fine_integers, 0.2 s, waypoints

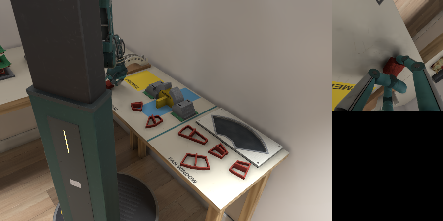R 339 137 17, 9 40 -91, 19 89 41, 45, tips 0 30 107, 28 16 158, -27 16 158. Base. Camera -688 -501 759, 76 25 -60, 35 -93 6
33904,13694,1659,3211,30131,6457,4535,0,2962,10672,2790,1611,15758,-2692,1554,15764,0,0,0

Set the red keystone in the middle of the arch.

33958,13501,4051,3225,30153,6414,3087,0,2971,10641,1434,836,15389,-1356,791,15389,0,0,-1
